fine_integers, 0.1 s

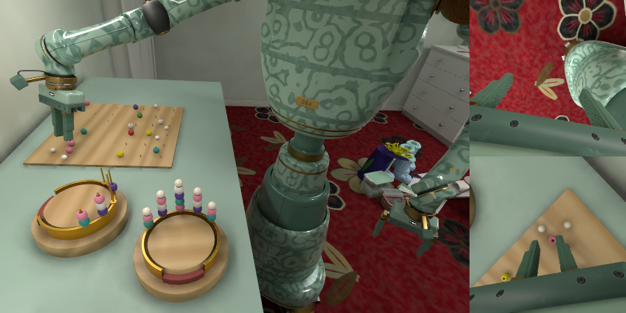R 509 -517 892, 25 2 -97, 6 -100 0, 28. L 88 354 655, -1 1 -100, 0 -100 -1, 110. Base. Camera 803 160 1282, -72 -39 -57, -53 85 8
50865,-51723,89248,-31033,-917,-3919,2753,8823,35382,65528,-31357,14,82,11000,0,0,0

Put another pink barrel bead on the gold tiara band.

50748,-52205,88206,-31083,-907,-3951,2753,8822,35391,65517,-31354,14,84,11000,13,-15,3
